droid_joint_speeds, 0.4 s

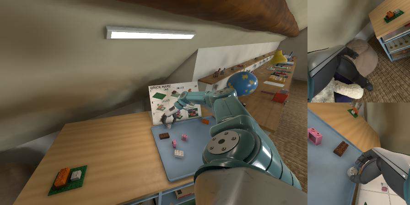R joints 52 85 -67 55 145 -62 -94, 405 -625 45, 0 0 -100, 75 66 0, 40, tips 15 19 125, 24 74 125, 6 75 125. L joints -2 64 34 123 75 -81 2, 431 419 193, 0 0 -100, -96 29 0, 96, tips 15 12 123, 21 -106 124, 4 -106 125. Torso joints 210. Base. Head -55 30. Camera 162 -74 567, 49 -71 -51, -82 -57 0

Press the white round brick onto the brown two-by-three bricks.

[-0.05, -0.08, 0.00, -0.10, 0.04, 0.02, -0.08, 0.59, 0.000, 0.000, 0.000, 0.000, 0.000, 0.000, 0.000, 0.000, 0.000, 0.00, 0.00, 0.00, 0.00, 0.00, 0.00, 0.00, 0.00, 0.000, 0.000, 0.000, 0.000, 0.000, 0.000, 0.000, 0.000, 0.000, 0.000, 0.000, 0.000, 0.000, 0.00, 0.00]
